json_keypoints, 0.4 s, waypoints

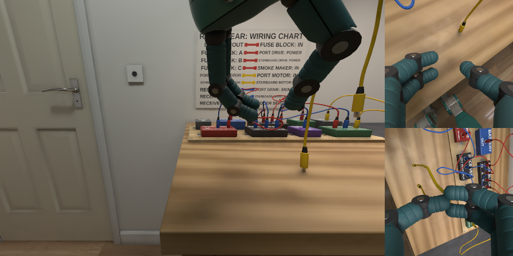R 402 -224 313, 40 13 -91, 91 -11 39, 0, tips 0 -8 129, 12 3 130, -12 3 130. L 342 -90 121, 33 -47 -82, -59 -78 21, 26, tips 0 22 145, 12 -21 146, -12 -21 147. Base. Head 0 13. Camera 190 0 124, 98 0 -22, 0 -100 0
{"right": {"points": [354.1, -240.0, 421.9, 393.0, -223.0, 309.2, 411.3, -225.3, 317.0], "thumb": [0.0, -7.5, 129.3], "index": [11.5, 3.0, 130.1], "middle": [-11.5, 3.2, 130.4]}, "left": {"points": [303.0, -33.3, 219.7, 329.0, -107.7, 126.3, 355.9, -72.0, 116.5], "thumb": [0.0, 22.1, 145.3], "index": [11.5, -20.8, 146.4], "middle": [-11.5, -20.7, 146.8]}, "base": [0.0, 0.0, 0.000], "head": [0.000, 0.219]}

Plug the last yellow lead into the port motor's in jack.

{"right": {"points": [353.9, -222.5, 415.7, 392.7, -205.4, 303.1, 411.0, -207.7, 310.8], "thumb": [0.0, -3.5, 126.7], "index": [11.5, 0.6, 128.7], "middle": [-11.5, -0.6, 128.9]}, "left": {"points": [302.1, -50.7, 202.1, 328.1, -125.1, 108.8, 355.0, -89.4, 99.0], "thumb": [0.0, 22.2, 145.3], "index": [11.5, -20.9, 146.4], "middle": [-11.5, -20.8, 146.7]}, "base": [0.0, -0.1, 0.000]}
